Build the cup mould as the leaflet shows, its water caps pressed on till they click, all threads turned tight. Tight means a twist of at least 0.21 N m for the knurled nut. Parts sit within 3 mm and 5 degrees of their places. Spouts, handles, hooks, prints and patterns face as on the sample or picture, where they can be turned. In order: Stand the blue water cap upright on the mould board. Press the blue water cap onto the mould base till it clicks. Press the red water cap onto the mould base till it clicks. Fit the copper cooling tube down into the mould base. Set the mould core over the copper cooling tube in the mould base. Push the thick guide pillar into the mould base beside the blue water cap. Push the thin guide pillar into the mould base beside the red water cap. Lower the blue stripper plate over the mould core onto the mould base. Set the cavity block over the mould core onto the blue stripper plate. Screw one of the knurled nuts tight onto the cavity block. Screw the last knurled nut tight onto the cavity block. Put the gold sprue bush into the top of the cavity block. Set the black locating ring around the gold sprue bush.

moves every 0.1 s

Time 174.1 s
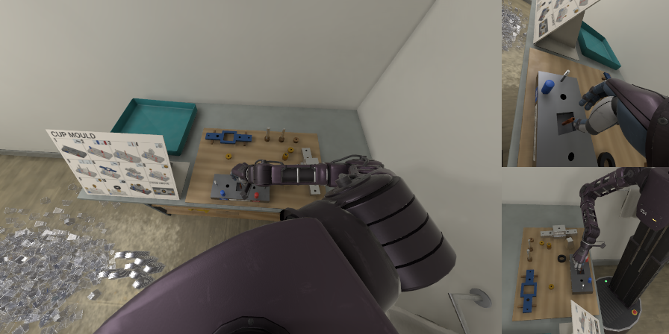C562 R488654318496600498428499570024t512521604i520557605m505558605r492534556l482533550e573598298 E472562

R493505504
R494506504
R496507502
R498508501
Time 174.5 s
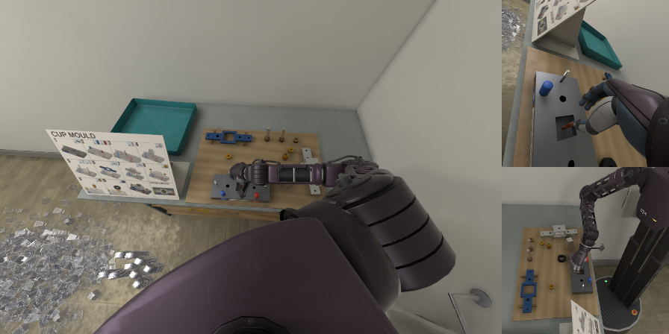C562 R486656320496600498428499570024t512521604i520557605m505558605r492534556l482533550e570600298 E472562

R498506501
R498503502
R498504502
R499506501
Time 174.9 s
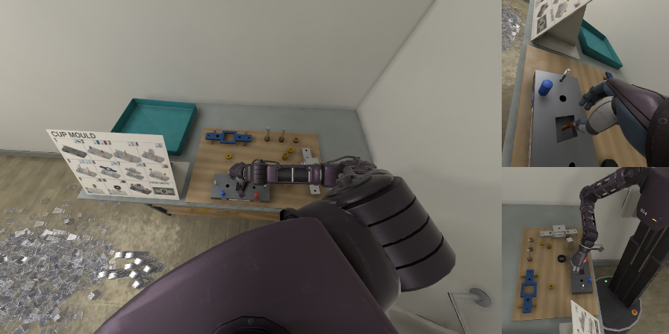C562 R485658321496600498428499570024t513521604i520557605m505558605r492534556l482533550e569600298 E472562

R500508500
R500510500
R500512500
R500514500
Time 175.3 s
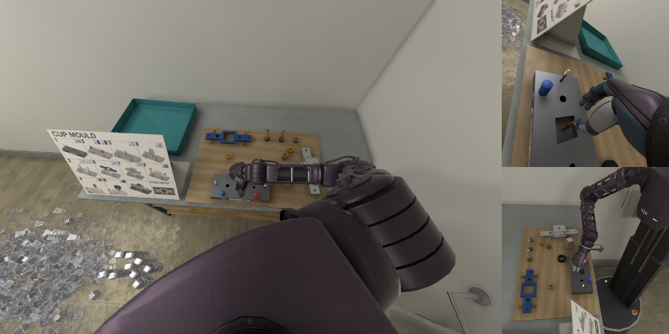C561 R485658321496600498428498570023t513522604i520557605m505558605r492534556l482533550e569601299 E472562

hold
Rt500498502
Rt500497502
Rt500496502
Rt500496502
R501512501
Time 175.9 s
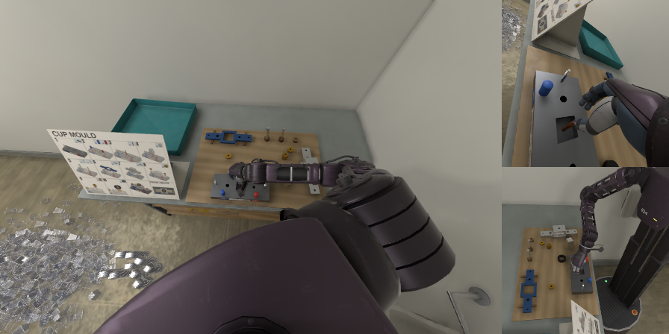C561 R484658322496600497428499569022t513523604i520557605m505558605r492534556l482533550e569601299 E472562

R501509501t500495502
R501505501
R500501500
R501497499t499495501
